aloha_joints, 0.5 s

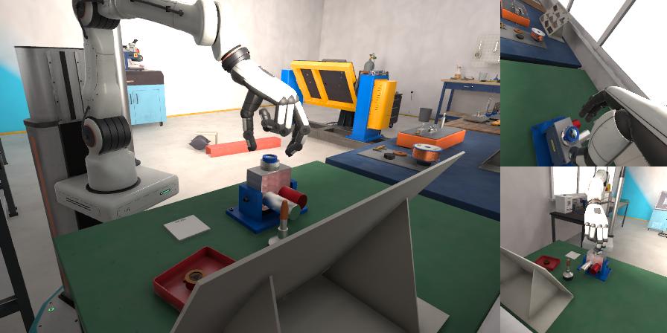R joints 3 0 103 5 50 -44, 627 37 186, 1 0 -100, 95 30 1, 69, tips 21 21 176, 34 112 178, 9 112 178, -14 57 94, -31 56 84. Torso joints 395. Camera 927 -580 381, -47 81 -34, 86 51 3
[0.056, -0.008, 1.800, 0.089, 0.881, -0.764, 0.51, 0.021, 0.021, 0.176, 0.034, 0.112, 0.178, 0.009, 0.112, 0.178, -0.014, 0.057, 0.094, -0.031, 0.056, 0.084, 0.395]

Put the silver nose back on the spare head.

[0.256, 0.291, 1.463, 0.250, 1.212, -1.448, 0.55, 0.021, 0.019, 0.176, 0.034, 0.114, 0.178, 0.009, 0.115, 0.178, -0.014, 0.058, 0.094, -0.030, 0.055, 0.085, 0.395]
